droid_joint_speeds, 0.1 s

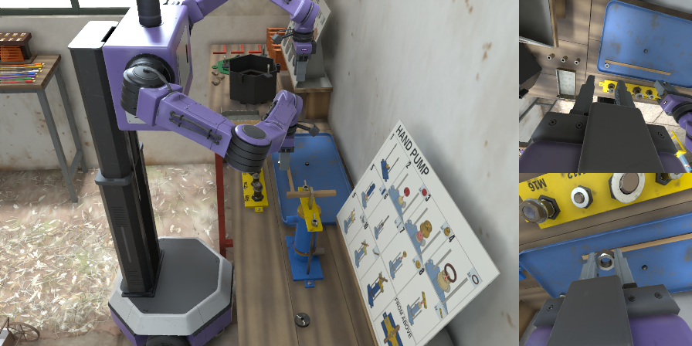R joints 75 31 84 105 -77 -96 -77, 433 -60 81, 1 0 -100, -4 100 0, 29. L joints 115 48 70 106 -43 -101 91, 486 187 270, 0 0 -100, 9 -100 0, 36. Torso joints 808. Base. Camera 339 -1198 931, 1 79 -62, 100 0 2

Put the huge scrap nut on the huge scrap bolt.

[-0.04, -0.08, 0.01, 0.34, 0.00, -0.19, -1.67, 0.99, 0.00, 0.00, 0.00, 0.00, 0.00, 0.00, 0.00, 0.61, -0.001, 0.000, 0.000, 0.00]
